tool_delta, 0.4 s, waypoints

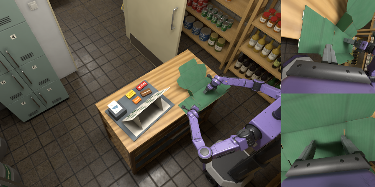R 599 1706 1104, -13 98 17, 81 0 58, 84. L 424 1659 893, 23 67 71, 59 -67 44, 0. Base. Camera 2583, -2 85 53, 100 2 0

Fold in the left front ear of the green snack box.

R498500509500499499501 L411484481497501499500 B500500500
